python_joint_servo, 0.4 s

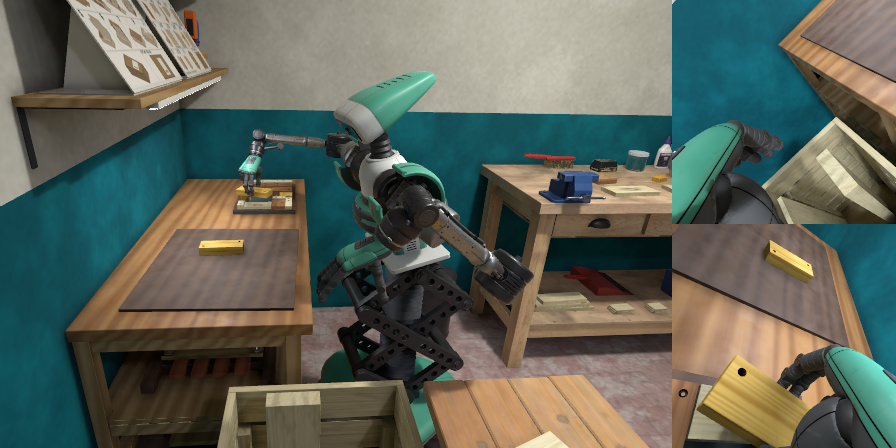R joints 134 93 -118 77 123 -84 -77, 434 -536 92, -1 0 -100, 50 87 -1, 49, tips 15 14 124, 23 79 125, 6 78 125, -10 43 56, -22 42 51. L joints 139 128 -86 120 103 -94 -21, 294 494 200, 1 0 -100, -95 31 -2, 96, tips 15 12 123, 21 -106 124, 4 -106 125, -13 -107 122, -28 -104 102. Torso joints 169. Base. Camera 506 1199 649, -22 -90 -38, -97 23 3
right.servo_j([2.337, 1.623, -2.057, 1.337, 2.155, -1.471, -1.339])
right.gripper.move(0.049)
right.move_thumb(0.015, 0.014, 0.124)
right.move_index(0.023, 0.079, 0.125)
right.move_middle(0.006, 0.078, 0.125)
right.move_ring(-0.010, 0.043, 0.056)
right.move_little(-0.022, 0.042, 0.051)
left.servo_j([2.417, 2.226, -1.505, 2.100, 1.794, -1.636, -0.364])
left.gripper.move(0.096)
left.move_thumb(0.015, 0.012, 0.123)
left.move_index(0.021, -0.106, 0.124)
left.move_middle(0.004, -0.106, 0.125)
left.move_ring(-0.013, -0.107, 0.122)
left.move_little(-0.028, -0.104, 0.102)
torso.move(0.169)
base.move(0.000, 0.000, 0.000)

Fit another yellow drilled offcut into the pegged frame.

right.servo_j([2.172, 1.360, -2.118, 0.885, 2.342, -1.729, -1.913])
right.gripper.move(0.035)
right.move_thumb(0.016, 0.035, 0.121)
right.move_index(0.023, 0.068, 0.124)
right.move_middle(0.006, 0.067, 0.123)
right.move_little(-0.021, 0.042, 0.051)
left.servo_j([2.417, 2.227, -1.506, 2.099, 1.793, -1.635, -0.365])
